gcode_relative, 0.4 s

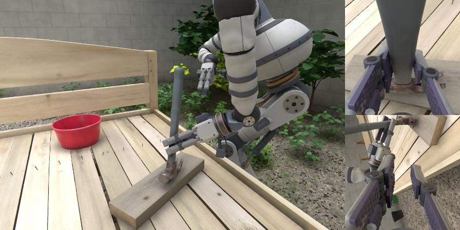R 192 140 253, -5 91 -40, -4 -40 -91, 22. L 216 474 158, 87 8 -48, -6 -96 -28, 26. Camera 14 1058 470, 31 -89 -33, -95 -32 -1

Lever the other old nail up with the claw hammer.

T1 G91 G1 X-0.1 Y0.3 Z-0.1 A0.0 B0.0 C0.0 S65.5
T2 G91 G1 X-2.3 Y-28.7 Z-2.5 A16.2 B-1.0 C-0.9 S0.1
